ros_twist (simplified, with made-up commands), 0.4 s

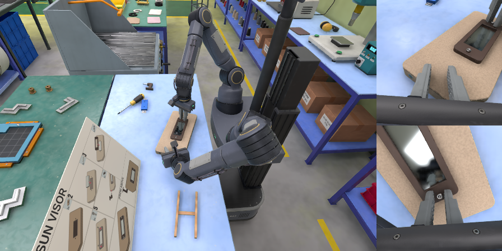R 342 -19 45, 0 0 -100, 76 -65 0, 15. L 420 183 36, 25 -87 -42, -96 -28 0, 24. Camera 415 802 787, -9 -71 -70, -100 9 4

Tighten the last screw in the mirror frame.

right_twist: {linear: {x: 0.001, y: -0.001, z: -0.001}, angular: {x: 0.00, y: 0.00, z: 0.02}}
right_gripper: {position: 0.000}
left_twist: {linear: {x: 0.000, y: 0.000, z: 0.000}, angular: {x: 0.00, y: 0.00, z: 0.00}}
left_gripper: {position: 0.024}
